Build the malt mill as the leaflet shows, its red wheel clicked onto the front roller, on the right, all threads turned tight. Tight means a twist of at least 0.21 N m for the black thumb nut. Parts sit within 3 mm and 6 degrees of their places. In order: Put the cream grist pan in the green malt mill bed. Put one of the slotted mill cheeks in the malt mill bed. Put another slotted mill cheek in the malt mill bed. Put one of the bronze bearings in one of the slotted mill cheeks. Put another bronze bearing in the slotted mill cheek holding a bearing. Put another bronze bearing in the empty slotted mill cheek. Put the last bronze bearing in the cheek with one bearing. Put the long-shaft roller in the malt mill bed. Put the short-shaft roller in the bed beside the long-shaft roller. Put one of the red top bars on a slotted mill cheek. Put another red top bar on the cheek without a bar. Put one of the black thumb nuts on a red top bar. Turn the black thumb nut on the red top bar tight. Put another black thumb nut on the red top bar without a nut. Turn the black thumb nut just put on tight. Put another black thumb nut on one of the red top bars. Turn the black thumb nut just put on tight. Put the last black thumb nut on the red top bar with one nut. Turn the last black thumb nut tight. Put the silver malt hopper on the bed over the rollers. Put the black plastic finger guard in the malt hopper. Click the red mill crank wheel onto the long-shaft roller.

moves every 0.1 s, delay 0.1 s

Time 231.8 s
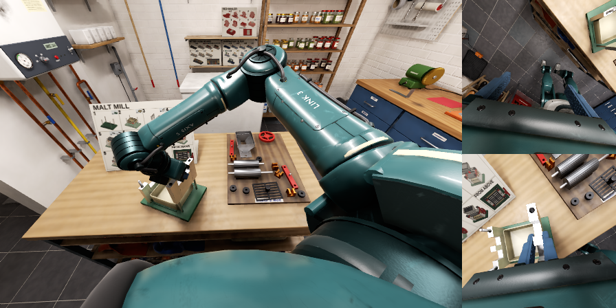C542 R463598336516588544594501465016e518523339 L408548257500600500586500552110e376519194 E468543

R500532499
R500525499
R500518499
R500511500
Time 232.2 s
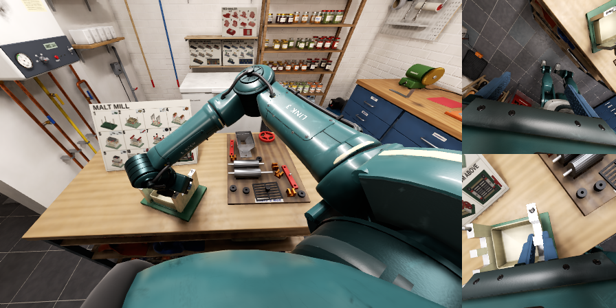C542 R463611336516588544594501465016e516531339 L408548257500600500586500552110e376519194 E468543

R500506500
R500502500
hold
hold
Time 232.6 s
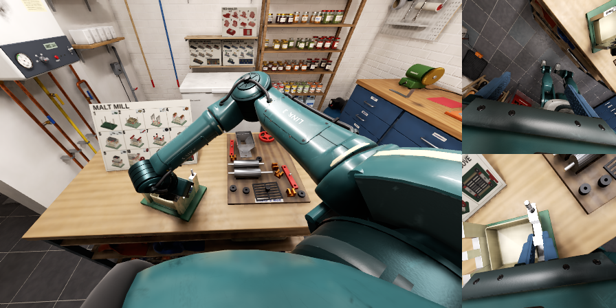C542 R463615336516588544594501465016e515533339 L408548257500600500586500552110e376519194 E468543

R500500500500500500510
hold
hold
hold
